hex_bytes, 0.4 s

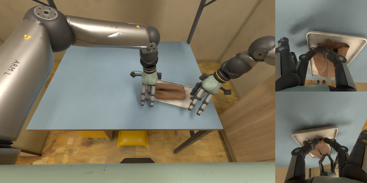R 278 526 342, -39 92 1, -29 -11 -95, 12, tips 0 -16 145, 23 102 129, 0 14 147, -23 101 131. L 72 551 384, 12 98 -13, 28 9 96, 0, tips 0 5 144, 23 -90 139, 0 -5 148, -23 -86 142. Base. Camera 575, 0 82 57, 100 0 0

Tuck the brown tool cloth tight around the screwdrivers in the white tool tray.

800800800800800800E6C8008008008008008008008008008008008007F38017B5800800800FFF8008008008008067FC800800800800800800800800800
